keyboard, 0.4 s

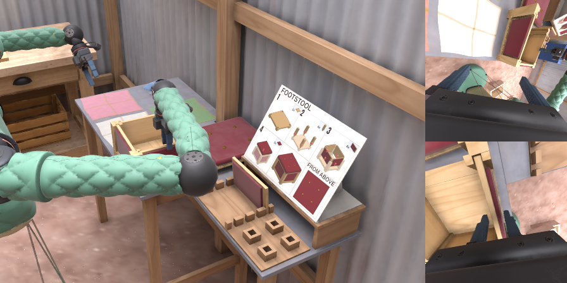R -162 939 1484, 0 100 0, 45 0 -89, 34. L -503 852 1862, 43 76 -49, 37 -64 -67, 110. Base. Camera 1103, 0 53 85, 100 -1 0

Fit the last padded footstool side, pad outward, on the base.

R> d29 r32 s11 e9
